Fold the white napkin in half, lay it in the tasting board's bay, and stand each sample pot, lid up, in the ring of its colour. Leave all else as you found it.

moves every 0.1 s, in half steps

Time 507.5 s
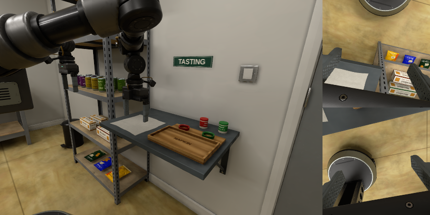C516 R475559399500600500578500437110e487470343 L386537437500600500422500563110e355449487

hold
B500500497
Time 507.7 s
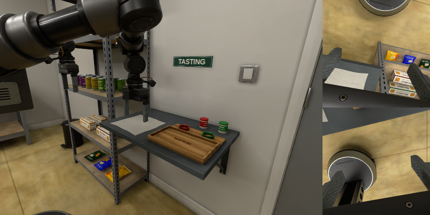C516 R475559399500600500577500437110e487470343 L386537437500600500422500563110e355449487

B500500488
B500500475
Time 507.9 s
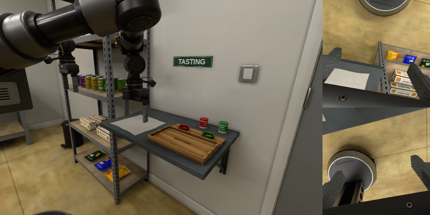C516 R475558397500600500576500435110e486470341 L388537436500600500424500565110e356449487

R500500496 B500500462
B500500451
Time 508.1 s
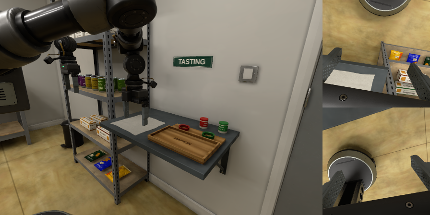C516 R476559388500600500572500431110e484470334 L391537433500600500428500569110e362449486

L502500496 B500500441
B500500433
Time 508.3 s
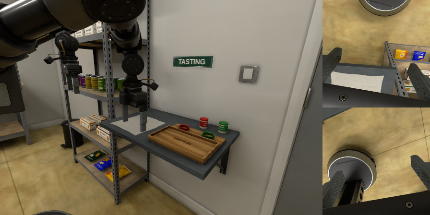C516 R476559379500600500567500426110e480471321 L395537429500600500432500574110e371449483

B500500427
R499500497 B500500424
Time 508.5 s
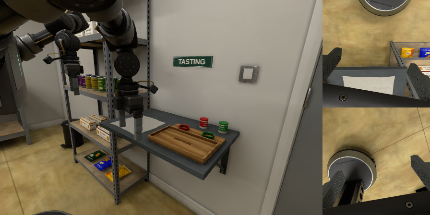C516 R475559360500600500557500418110e473471306 L401537420500600500443500582110e382449478

B500500420
B500500419
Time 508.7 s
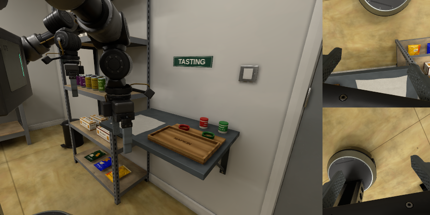C516 R472559343500600500547500412110e464471291 L406537412500600500453500588110e393449472

B500500420
B500500425
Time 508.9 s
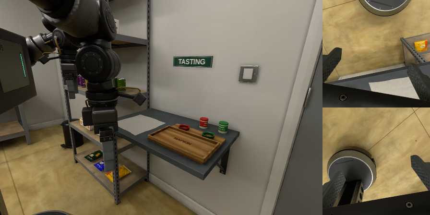C516 R467559327500600500537500407110e453471276 L409537404500600500463500593110e404449465

R500498502 B500500431
B500500439
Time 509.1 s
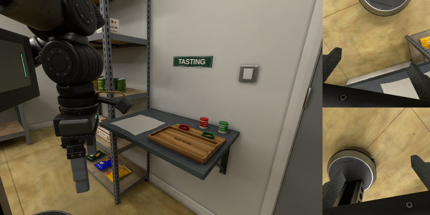C516 R462559315500600500527500404110e442471264 L411537396500600500472500596110e412449457

B500500448
B500500458
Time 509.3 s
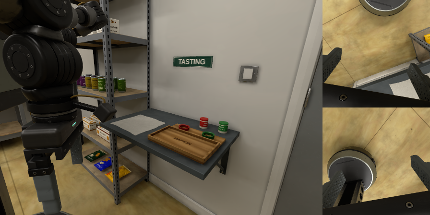C516 R457559306500600500520500402110e433471256 L413537391500600500480500598110e419449451

R500500502 B500500470
R501500504 B500500483
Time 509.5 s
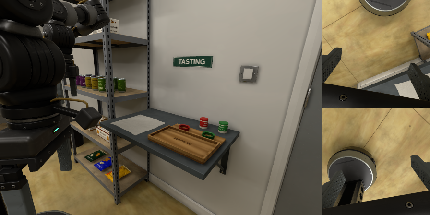C516 R454559301500600500516500401110e427471251 L413537387500600500483500599110e422449446

B502500494
R501498506 L499500504 B511500499
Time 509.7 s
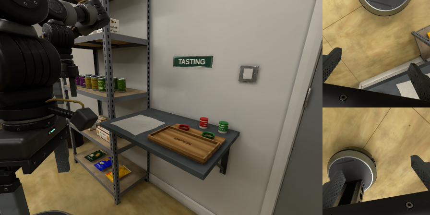C516 R454559301500600500516500401110e426471250 L413537387500600500484500599110e423449445

L501500504 B525500500
B539500500
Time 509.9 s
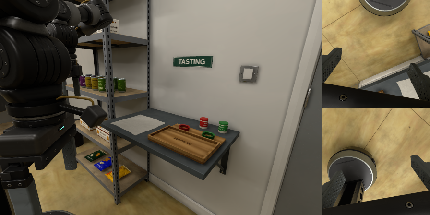C516 R459558302501600500516500401110e430471251 L418537388501600500484500599110e427449446

B550500500
B558500500
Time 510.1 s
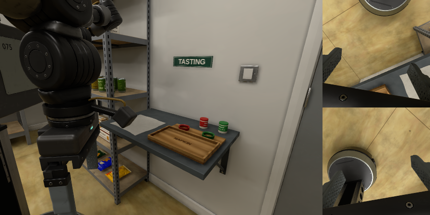C516 R471559303500600500516500401110e440471253 L431537390500600500484500599110e437449448

B562500500
B561500500
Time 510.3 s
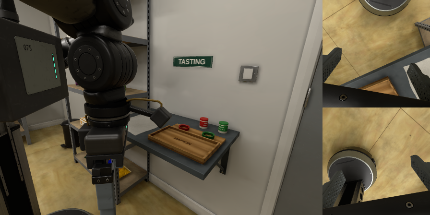C516 R484559306500600500516500401110e453471255 L444537392500600500484500599110e450449450

B557500500
B548500499
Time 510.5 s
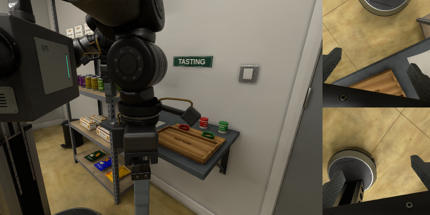C516 R496559308500600500516500401110e465470257 L455537394500600500484500599110e462449452

B536500499
B522500500
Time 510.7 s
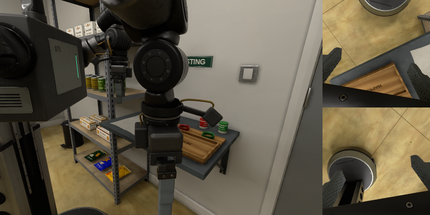C516 R503559308499600500516500401110e472470258 L463538395500600500484500599110e470449453

B510500503
B509500514
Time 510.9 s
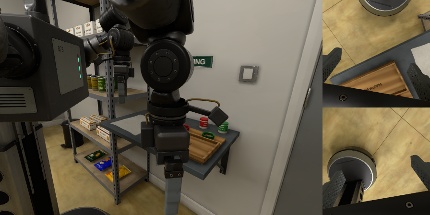C516 R504559309500600500516500401110e475471259 L463537395500600500484500599110e473449454

B518501531
B529501549
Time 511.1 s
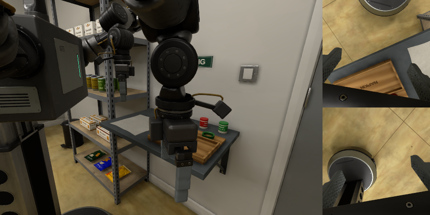C516 R511558316501600501522500402110e483471263 L465537400501600501478500598110e473449458

R515506508 B536502559
L511504509 B540502565
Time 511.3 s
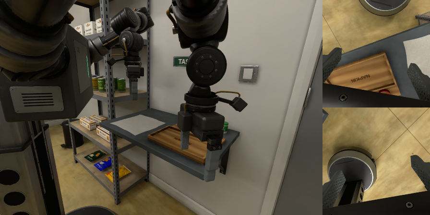C516 R527559330500600500530500405110e501471273 L473538410500600500469500595110e474449466

B539502564
B534502557
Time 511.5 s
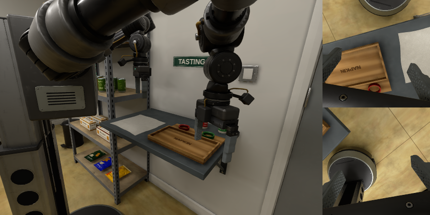C516 R539559346500600500539500408110e519471287 L479537420500600500461500592110e474449477

R494496500 B526501544
B515501525
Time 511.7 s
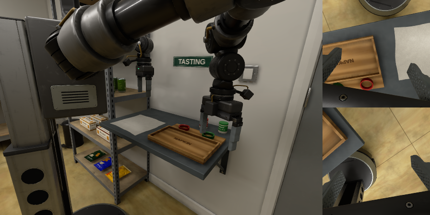C516 R546559356500600499544500410110e531470298 L481537427500600500456500590110e473449484

R497500494 L497498494
L495498491
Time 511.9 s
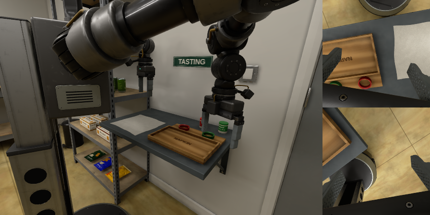C516 R547559357499600500545500411110e535470301 L482537427500600500455500589110e473449486

hold
hold
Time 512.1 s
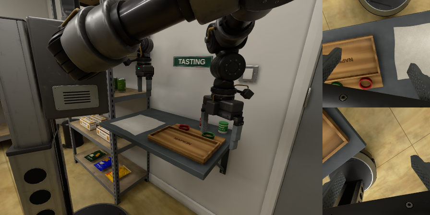C516 R546559356500600500545500411110e534471300 L481537426500600500455500589110e473449485

hold
R502500502
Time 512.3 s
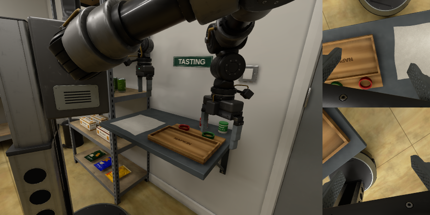C516 R546559356500600500545500411110e534471300 L481537427500600500455500589110e473449485

hold
hold
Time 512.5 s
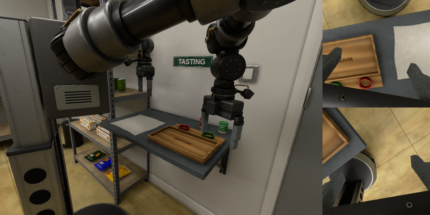C516 R546559356500600500545500411110e534471300 L481537427500600500455500589110e473449485

hold
hold
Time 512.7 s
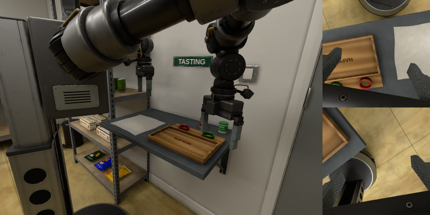C516 R546559356500600500545500411110e534471300 L481537426500600500455500589110e473449485

R502500502
R497500508500496500497 L497502506500496500497
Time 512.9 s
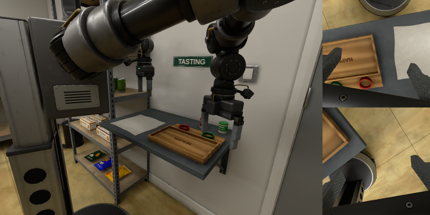C516 R546559356500600500545500411110e534471300 L481537427500600500455500589110e473449485

R487502520502490502500 L492506513502490502500
R472506543504478503500 L486514528504478503489
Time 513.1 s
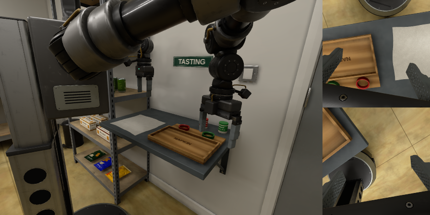C516 R545559358499600501549501413107e535470301 L480538428499600501451499587100e473450486

R458512573505466505489 L480526546505466505500
R447516594507454507483 L472534561507454507491e491508535
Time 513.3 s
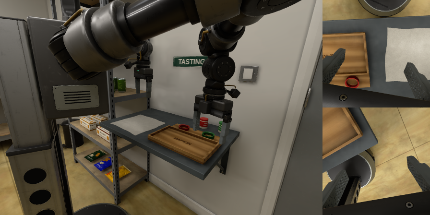C516 R540560366497600502560503420092e537470306 L478541433497600503440496580092e473451489

R442516605509450507500 L469536568509450507500
R440516605511448506491e528498591 L469536568509448505491
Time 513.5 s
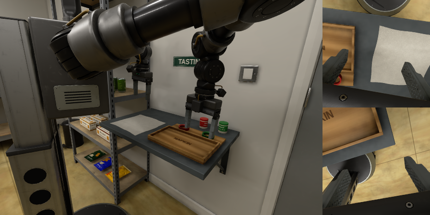C516 R534562377494600504573507432084e540470314 L475545440494600505427492568083e472452492

R437516607511448506500e528502596 L467536566511448506500
R439516607513448506494e521504598 L467536566511448506494
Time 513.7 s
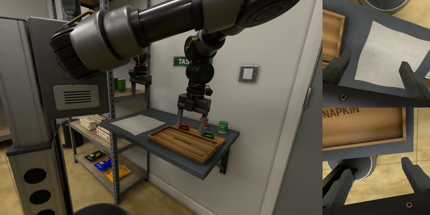C516 R528564387492599507584511446075e543470324 L471548446491599507416489554075e471454497

R441516607514448504500 L469536568514448504500
R439518607516448504495 L469536568514448504495e487512535
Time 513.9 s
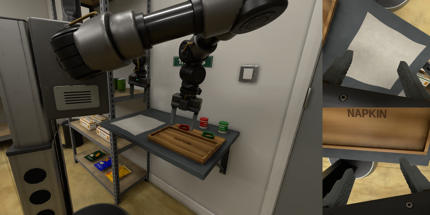C516 R524565395489599509590513459075e545471334 L469551451489599509410486541075e470457501

R438516605516448504500 L469536566514448502500e488510531
R440516603516448502495 L467536566516450502495e490516533
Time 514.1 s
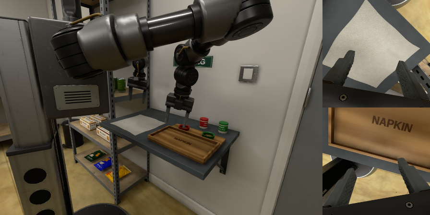C516 R516567408485598512597517480065e546473344 L465556460486598512403484519065e469458504

R440516605516448500500 L467536566516450502500e488514529
R439518607518450500495 L469536568516450500495e485502524
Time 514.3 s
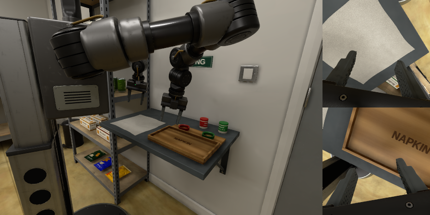C516 R510569418483597514598517499060e545475354 L462559466483597515402482502060e468460507

R439516607518450500500 L469536568516448498500
R439516607518450500496 L467536566518448498496
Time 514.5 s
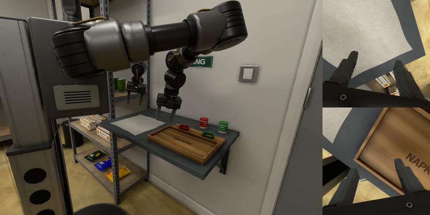C516 R505570426481597517598518512060e544478364 L460562471481597517402483487060e466460510

R439516607518450498500e477524596 L467536566518450500500
R439516607521450497495e471522593 L469536566520450499495
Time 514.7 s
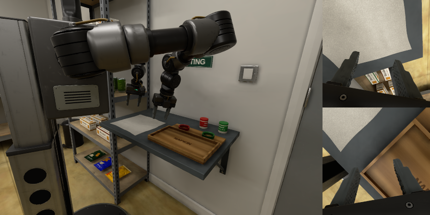C516 R498572439477595519593515534051e542480374 L456567479477595519407485465051e465464514

R439518607523450497500e468524589 L469538568521450497500
R440516605523450497495e465526584 L469536566521452497495
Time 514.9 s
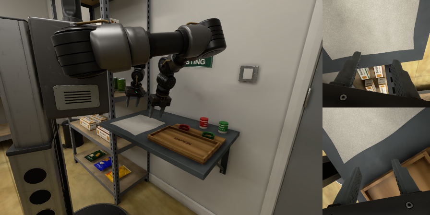C516 R491574450474594522585512551046e539482383 L452570486475594522415489449046e464467518

R440516601523452497500e461524580 L469536565521452497500
R445514596521456495500 L472532561521456497500
